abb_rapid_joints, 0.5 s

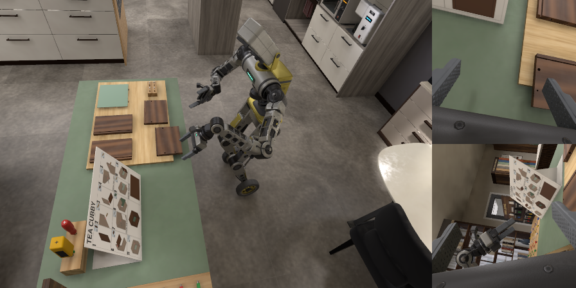R joints 23 31 -56 128 -38 -35 -40, 441 8 1041, 81 56 18, 31 -15 -94, 110. L joints 52 51 -25 95 -125 80 13, 593 347 1052, 70 -10 -71, -14 -99 0, 100. Torso joints 400. Base. Camera 782 1079 2019, -28 -57 -77, -94 32 11
T_ROB_R: MoveAbsJ [23.0,30.6,-55.5,128.5,-38.1,-35.4,-40.2], vmax, fine, tool0;
T_ROB_R: g_MoveTo 110.0;
T_ROB_L: MoveAbsJ [52.2,50.7,-24.7,94.9,-125.1,79.7,12.6], vmax, fine, tool0;
T_ROB_L: g_MoveTo 100.3;
Set_torso [400.0];
Set_base [0.0,0.0,0.0];

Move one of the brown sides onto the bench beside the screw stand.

T_ROB_R: MoveAbsJ [24.8,5.4,-56.5,110.3,-38.6,-51.8,-39.8], vmax, fine, tool0;
T_ROB_L: MoveAbsJ [52.1,50.7,-24.6,94.9,-125.1,79.6,12.6], vmax, fine, tool0;
